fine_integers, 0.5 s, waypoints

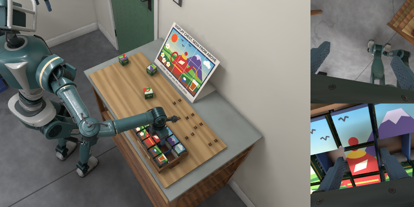R 184 -702 872, 1 0 -100, -35 -94 0, 64. L 414 358 1104, 0 0 -100, 0 -100 0, 110. Base. Camera -322 -1051 2011, 48 35 -81, 59 -81 0
18377,-70178,87194,-30886,5632,-92,6385,41360,35820,110418,31413,10,4,11000,0,0,0

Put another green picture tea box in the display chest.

18444,-70127,89755,-30883,5631,-107,6385,41361,35815,110418,31414,8,3,11000,-2,-19,0
